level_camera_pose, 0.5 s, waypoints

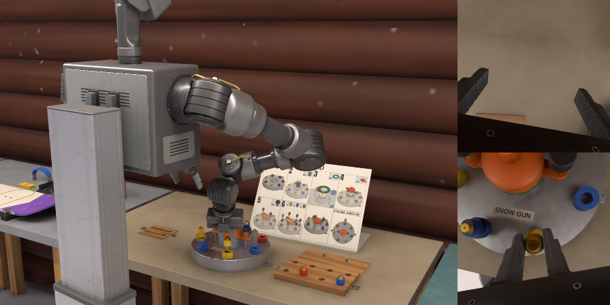R -7 684 1648, 7 91 42, 99 -1 -14, 23. L -162 615 2050, 29 88 37, 79 0 -62, 110. Base. Camera 788, 0 23 97, 100 1 0
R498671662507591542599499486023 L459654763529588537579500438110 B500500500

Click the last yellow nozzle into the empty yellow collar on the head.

R498673662507591542599499485012 L460654763529588537578500438110 B500500501
